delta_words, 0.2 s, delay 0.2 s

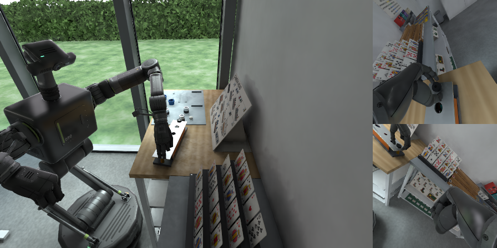R -400 487 350, 0 100 0, 100 0 0, 0, tips 21 44 80, 17 48 125, 6 43 74, -10 40 66, -22 39 59. L -128 582 653, 0 100 0, -21 0 98, 34, tips 15 -22 125, 24 -71 125, 6 -71 125, -10 -40 65, -22 -39 58. Base. Camera 654, -1 55 83, 100 3 0

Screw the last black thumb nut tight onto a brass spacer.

R left 1t500500500i500500500m500500500r500500500l500500500 L left 1 ccw 36 open 1t500500500i500500500m500500500r500500501l500500501 B500500500
